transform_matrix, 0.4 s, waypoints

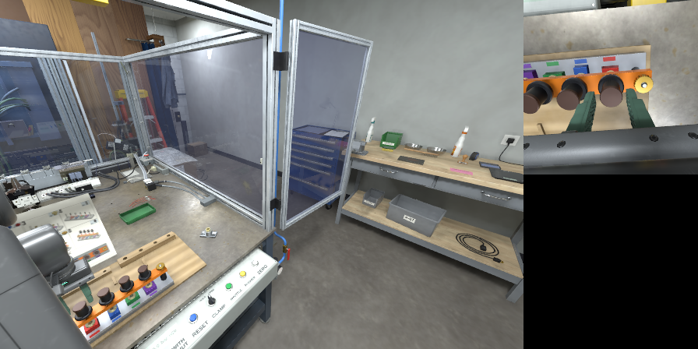R 514 20 140, 0 0 -100, -1 100 0, 39. Base. Camera -106 -68 707, 61 -67 -42, -74 -67 0
matrix: -1.000 -0.007 0.003 0.514 -0.007 1.000 -0.004 0.020 -0.003 -0.004 -1.000 0.140; gripper: 0.039
base: 0.000 0.000 0.000

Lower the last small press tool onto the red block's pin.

matrix: -1.000 -0.007 0.002 0.488 -0.007 1.000 -0.004 0.021 -0.002 -0.004 -1.000 0.217; gripper: 0.079
